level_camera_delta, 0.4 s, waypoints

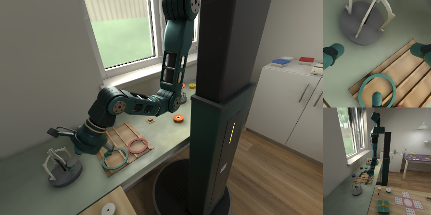R -291 382 342, -50 83 27, 39 -6 92, 112, tips 0 -64 152, 56 32 152, -56 32 152. Base. Camera 481, -4 53 84, 100 8 0

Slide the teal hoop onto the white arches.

R560530533471506449501i500500500m500500500 B500500500
